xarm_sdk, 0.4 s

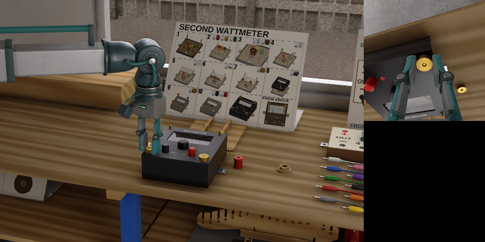R 775 381 85, 0 0 -100, -95 30 0, 24. Base. Camera 1167 -916 702, -22 90 -38, 97 24 1
arm.set_servo_cartesian([774.5, 380.7, 85.3, -179.9, -0.1, -107.4])
arm.set_gripper_position(209)
base.move(0.0, 0.0, 0.0)

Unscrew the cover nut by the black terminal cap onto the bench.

arm.set_servo_cartesian([774.4, 380.9, 85.2, -179.9, -0.1, -42.9])
arm.set_gripper_position(114)
